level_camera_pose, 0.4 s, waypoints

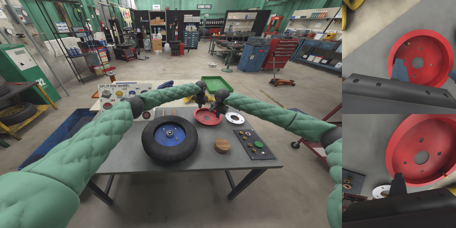R 358 571 670, 18 97 18, -70 0 71, 0. L 245 568 786, 18 97 18, 70 0 -71, 0. Base. Camera 1426, 0 63 77, 100 0 0
R589643418518597518430500571000 L561642446518597518570500429000 B500500500

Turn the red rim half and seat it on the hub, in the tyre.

R589654417518597518430500571001 L561653447
